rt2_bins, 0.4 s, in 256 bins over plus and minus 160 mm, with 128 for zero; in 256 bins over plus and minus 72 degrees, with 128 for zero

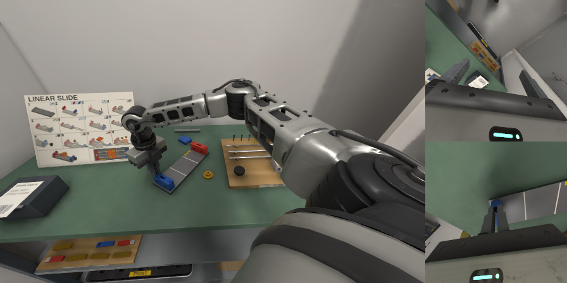R 501 -146 64, 0 0 -100, 25 -97 0, 7. L 420 262 301, 0 0 -100, 0 100 0, 110. Base. Head -43 36. Camera 104 -60 451, 59 -55 -59, -68 -73 0

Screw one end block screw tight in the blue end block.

0 128 128 128 128 128 39 255 128 128 128 128 128 128 0 128 128 128 128 128
